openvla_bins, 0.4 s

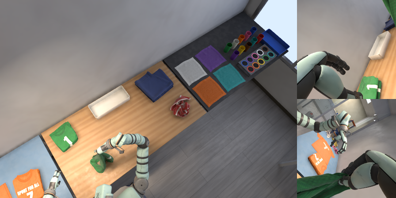R -329 344 1370, -49 31 81, -76 29 -58, 0, tips 12 35 105, 18 41 105, 3 39 106. L -582 510 1369, -6 0 100, -1 100 0, 51, tips 12 -8 104, 18 -71 105, 3 -71 105. Base. Camera 2662, 5 -39 -92

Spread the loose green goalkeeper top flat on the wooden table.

139 138 124 128 128 130 0 128 128 128 128 128 128 128 128 128 128 128 128 128 128 128 161 128 128 128 128 128 128 128 128 128 143 125 131
